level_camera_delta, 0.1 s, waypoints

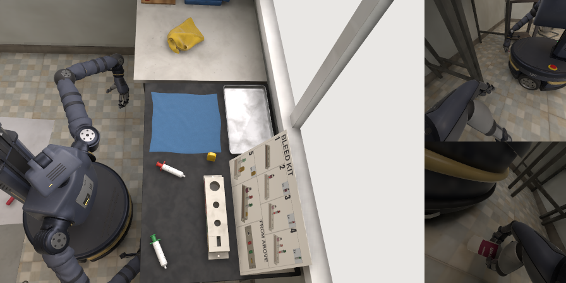R -165 1920 296, 6 100 0, 0 0 100, 30, tips 15 22 124, 24 67 125, 6 67 125, -10 43 56, -22 42 51. L -386 1601 1038, -45 85 -26, -69 -15 70, 96, tips 15 12 123, 21 -106 124, 4 -106 125, -13 -107 122, -28 -104 102. Base. Camera 1995, 10 89 44, 99 -11 0

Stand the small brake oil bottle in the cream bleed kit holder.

R498499498500500498486t502520495i499489497m500490497r500500500l500500500 L500500500 B500500500
